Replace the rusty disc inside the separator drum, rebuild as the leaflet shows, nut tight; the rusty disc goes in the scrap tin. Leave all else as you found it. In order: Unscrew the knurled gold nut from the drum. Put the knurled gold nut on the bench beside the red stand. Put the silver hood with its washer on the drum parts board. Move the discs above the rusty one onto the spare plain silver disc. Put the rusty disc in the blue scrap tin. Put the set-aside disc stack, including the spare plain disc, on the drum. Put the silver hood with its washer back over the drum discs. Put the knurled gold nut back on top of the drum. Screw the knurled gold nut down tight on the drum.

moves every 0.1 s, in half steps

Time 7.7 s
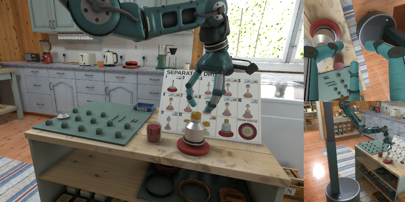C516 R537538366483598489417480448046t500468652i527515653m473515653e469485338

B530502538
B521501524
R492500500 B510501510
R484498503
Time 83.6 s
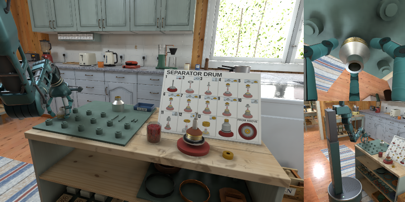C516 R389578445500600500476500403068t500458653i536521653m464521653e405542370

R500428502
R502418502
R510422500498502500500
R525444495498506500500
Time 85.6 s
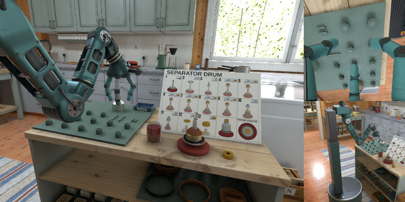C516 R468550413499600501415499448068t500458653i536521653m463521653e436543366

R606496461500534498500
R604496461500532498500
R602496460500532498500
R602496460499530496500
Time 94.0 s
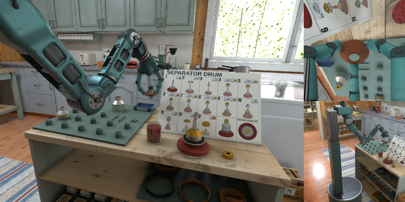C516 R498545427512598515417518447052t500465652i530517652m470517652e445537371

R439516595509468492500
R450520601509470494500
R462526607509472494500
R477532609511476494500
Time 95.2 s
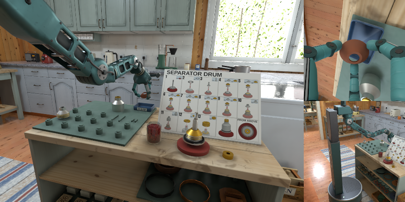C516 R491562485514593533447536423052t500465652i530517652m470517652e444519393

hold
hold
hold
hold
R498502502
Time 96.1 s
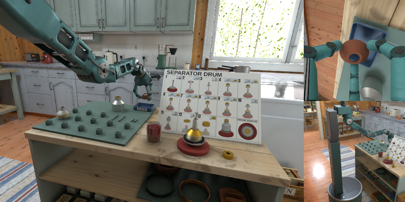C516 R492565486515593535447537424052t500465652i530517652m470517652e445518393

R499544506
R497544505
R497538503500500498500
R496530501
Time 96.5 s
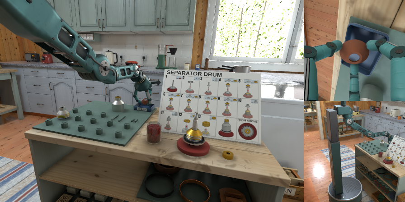C516 R492573487515593534447537423052t500465652i530517652m470517652e445517394

R496524501
R498516502
R498508502
hold
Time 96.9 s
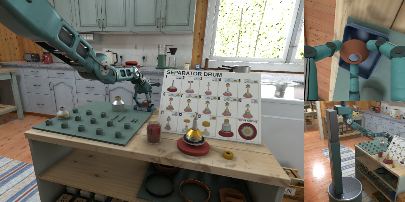C516 R492575487515593534447537424052t500465652i530517652m470517652e445516395

hold
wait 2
R498504502
R499506504
hold
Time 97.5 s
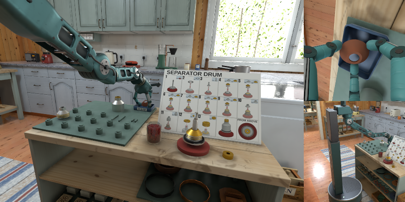C516 R492576487515593534447537424052t500465652i530517652m470517652e446516395

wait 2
Rt500504499i496498499m504498499
Rt500501500i499499500m502499500
Rt500499500i501500500m499500500
Rt500498500i501501500m499501500
Rt500498500i502501500m498501500
Rt500497500i502501500m498501500
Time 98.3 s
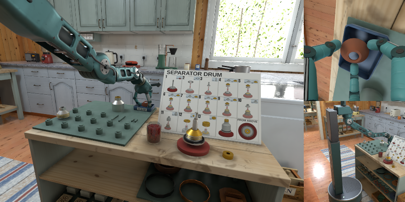C516 R492576487515593534447537424057t500463653i532518652m468518653e446515395

Rt500495500i505503500m495503500
Rt500494500i505503500m495503500
hold
hold
hold
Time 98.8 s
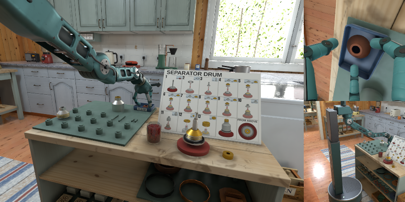C516 R492576487515593534447537424068t500457653i536521652m464521653e446515395

Ri501501500m499501500
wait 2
R498500502
R497490503
R497476503
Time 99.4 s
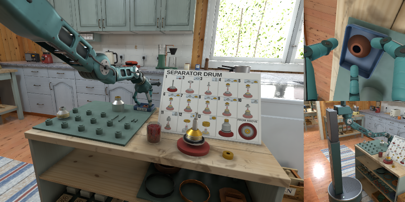C516 R492574487515593535447537424070t500457653i537522652m463522653e446516395

R497452503
R494434501
R485436495498500502500
R471450490497498503500
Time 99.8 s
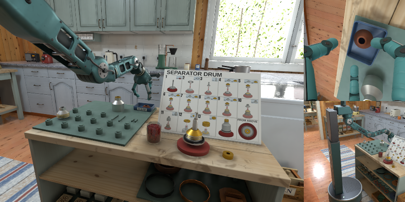C516 R491563486515593534447537424070t500457653i537522652m463522653e444518393

R451470484495498503500
R431484476493498504500
R413490468491496506500
R402488464491494506500
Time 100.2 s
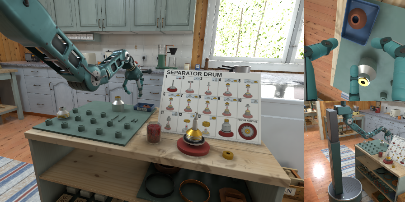C516 R476557480511595530448531421070t500457653i537522652m463522653e438525390

R395490461489494506500
R393492460489494506500
R393496462487492507500
R393498462487492507500
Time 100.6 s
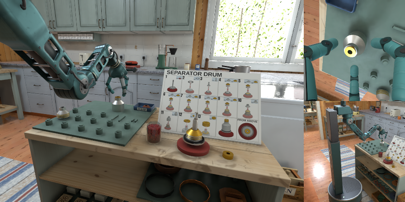C516 R454555471505597524451524416070t500457653i537522652m463522653e429531386

R393500462487492505500
R393502462489490504500
R393504462488490503500
R393506462486488503500
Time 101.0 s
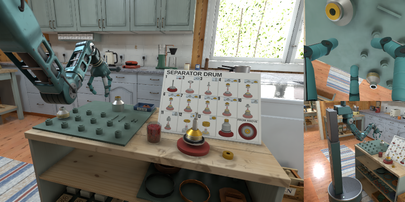C516 R433554463502598517456516412070t500457653i537522652m463522653e420535382

R395508461486488503500
R395510461486488503500
R397514461488488501500
R398518463488486501500
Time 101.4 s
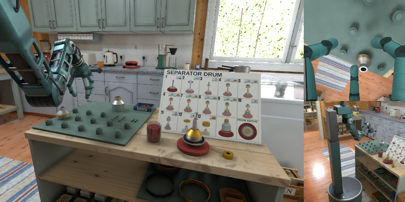C516 R410556454500600509465508407070t500457653i537522652m463522653e412537380

R400518464488484501500
R407520467488486501500
R424522471490488500500
R444524479492490502500
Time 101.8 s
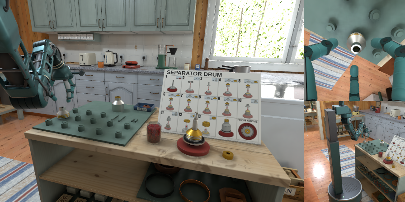C516 R391559446501600502474502403070t500457653i537522652m463522653e404538377

R471528488494494501500
R487528497
R492520502
hold
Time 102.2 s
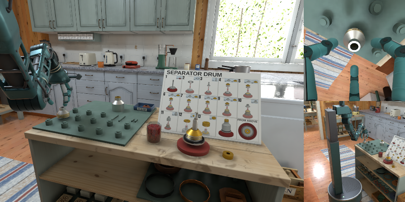C516 R389563445500600500475500403070t500457653i537522652m463522653e403539375

hold
hold
hold
hold
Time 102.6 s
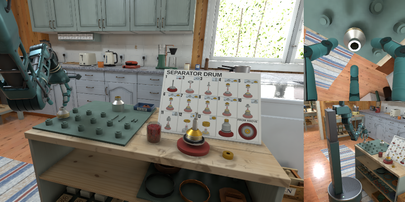C516 R389563445500600500475500403070t500457653i537522652m463522653e403539375

R503504503
R503504503
hold
hold
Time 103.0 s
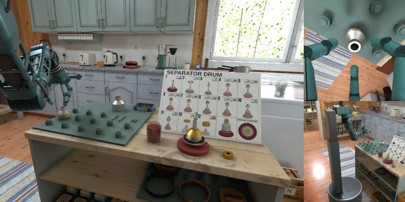C516 R389563445500600500475500403070t500457653i537522652m463522653e403539375

R501512504
R500524502
R500542502
R500556502
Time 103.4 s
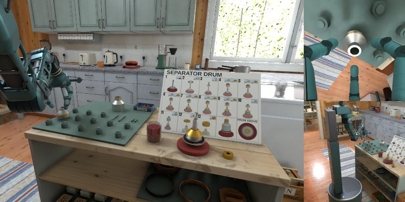C516 R389569445500600500475500403070t500457653i537522652m463522653e404540373

R500560502
R500556502
R500546502
R499534504
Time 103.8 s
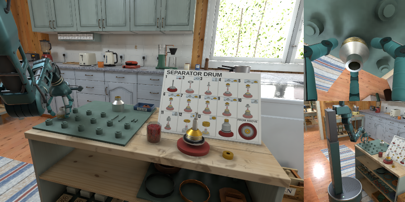C516 R389579445500600500475500403070t500457653i537522652m463522653e405542370

R499526504
R500520502
R500514502
hold
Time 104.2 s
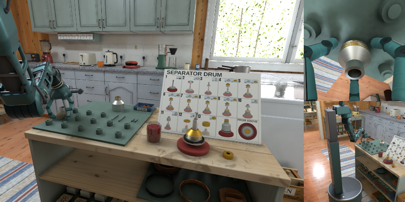C516 R389582445500600500476500403070t500457653i537522652m463522652e405542369

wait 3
Rt500505500i496498500m504498500
Ri491495500
Rt500505500i496498500
Rt500505500i496497500m504497500
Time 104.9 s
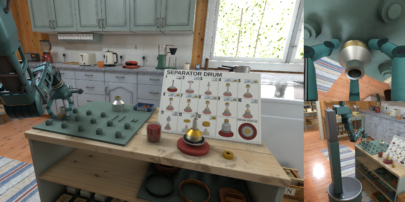C516 R389582445500600500475500403060t500462653i532518652m465520652e405542369

Rt500505500i497498500m504497500
hold
Rt500501500i499500500m501500500
Rt500504499i495497499m505497499
Rt500505498i494497498
Rt500506498i493496498m506496498
hold
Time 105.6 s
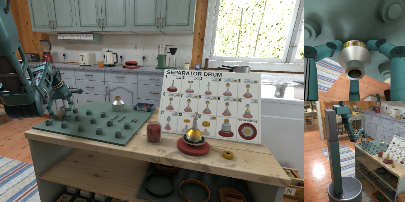C516 R389582445500600500475500403053t500466652i530517652m469518652e405542369

Rt500505499
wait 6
R498504502
hold
hold
R498498502
R498492502
R499478504
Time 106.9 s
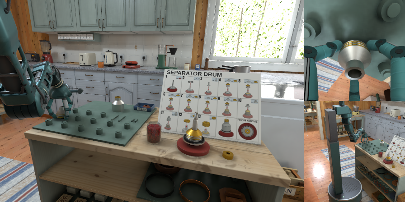C516 R389581445500600500475500403053t500466652i530517652m469518652e405542369

R501466504
R500464502
R500472502
R500486502
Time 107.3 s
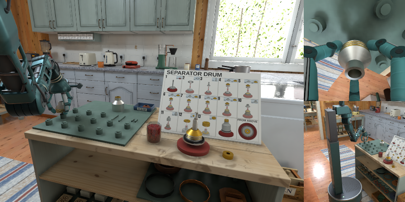C516 R389574445500600500475500403053t500466652i530517652m469518652e404541371

hold
hold
hold
R501490504
R502476502
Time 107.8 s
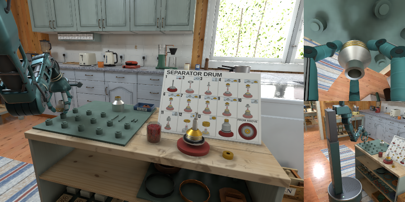C516 R389573445500600500475500403053t500466652i530517652m469518652e404541372

R512464497500502500500
R523460493500504500500
R544466486500508500500
R563478478498514500500
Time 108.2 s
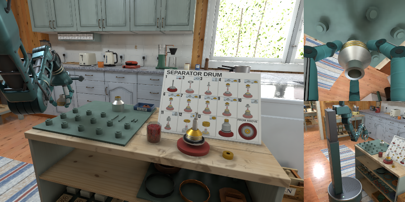C516 R394564443500600501473501404053t500466652i530517652m469518652e406541373

R583484470498520500500
R595482465500522500500
R600482462500524498500
R602482462498526498500
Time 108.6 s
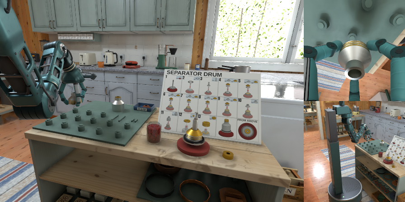C516 R410561437499600501460501408053t500466652i530517652m469518652e413544369

R604484461498528498500
R602484462498528500500
R602484462498530498500
R602484462500532498500
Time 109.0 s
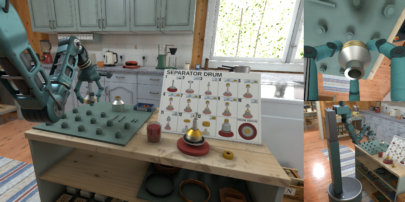C516 R433556427499600500441500420053t500466652i530517652m469518652e421545367

R605486463500532498500
R604488461498532498500
R605488463498534498500
R602488462500534498500
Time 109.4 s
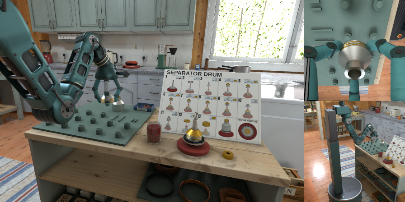C516 R452553419500600500426500433053t500466652i530517652m469518652e429544366

R603490463500532498500
R602490462500532500500
R600490462500532500500
R600492462500532498500
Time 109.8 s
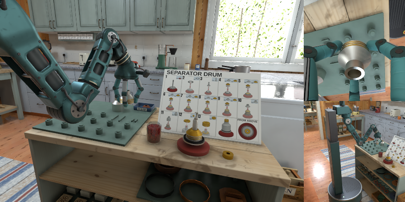C516 R477551410499600501411499455053t500466652i530517652m469518652e439543365

R598492462498532498500
R596492461498530498500
R594490461499528496500
R594492459499528496500
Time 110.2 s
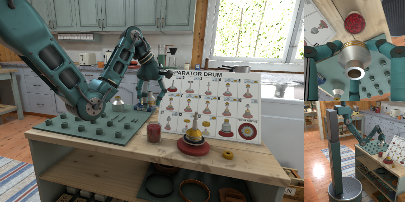C516 R499549401499600500403499476053t500466652i530517652m469518652e449539365

R592492460500526498500
R595492459500524498500
R602496460500524498500
R602498462500524498500
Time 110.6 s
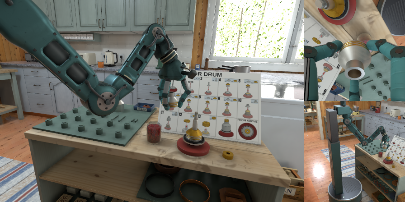C516 R516548394499600500400499491053t500466652i530517652m469518652e460534363

R595500465500520498500
R579500469500516498500
R556498476500510498500
R533498485502506498500
